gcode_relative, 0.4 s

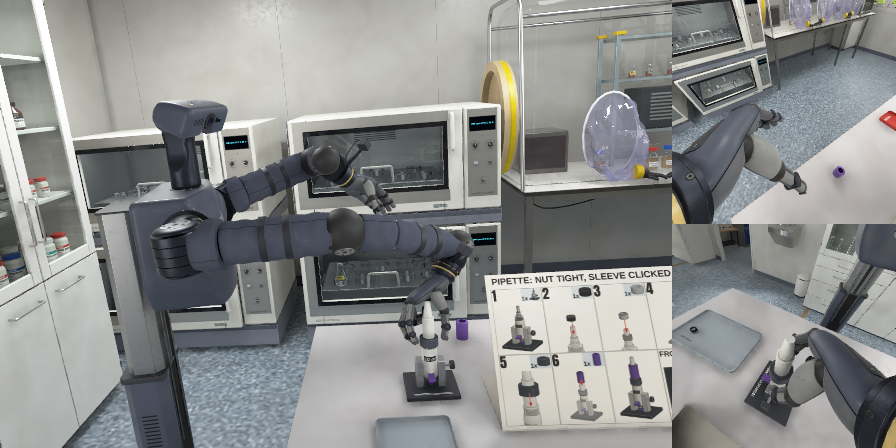R 571 -242 1028, 1 -47 -88, -100 -1 0, 50, tips 15 14 124, 24 80 126, 6 80 125, -10 40 64, -22 39 57. L 544 71 1244, 49 -23 -84, -42 -91 0, 96, tips 15 12 123, 21 -106 124, 4 -106 125, -13 -107 122, -28 -104 102. Base. Camera 326 -1211 1554, 6 97 -25, 99 -9 -8

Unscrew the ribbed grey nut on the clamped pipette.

T1 G91 G1 X0.0 Y0.0 Z0.0 A0.0 B0.0 C0.0 S35.0
T1 M100 (thumb) 0.1 4.0 0.1
T1 M100 (index) 0.0 -7.0 0.1
T1 M100 (middle) 0.0 -5.7 0.0
